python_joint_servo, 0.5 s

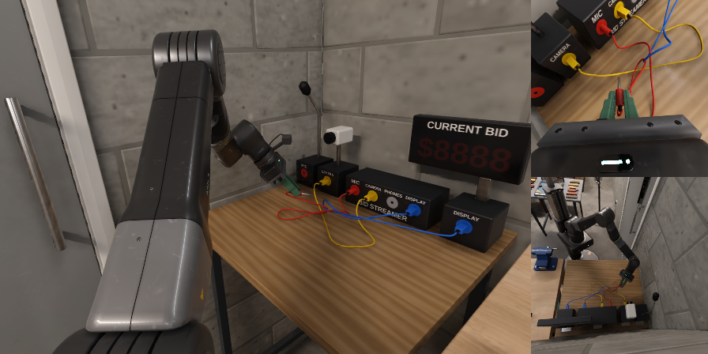R joints -12 59 61 -44 64 -62, 749 -38 67, 19 -60 -78, -98 -15 -12, 14. Torso joints 464. Base. Camera -73 -157 420, 91 23 -35, 23 -97 -5
arm.servo_j([-0.218, 1.028, 1.073, -0.767, 1.113, -1.087])
arm.gripper.move(0.014)
torso.move(0.464)
base.move(0.000, 0.000, 0.000)

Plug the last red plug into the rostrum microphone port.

arm.servo_j([-0.226, 1.162, 0.906, -1.044, 0.803, -1.492])
arm.gripper.move(0.007)
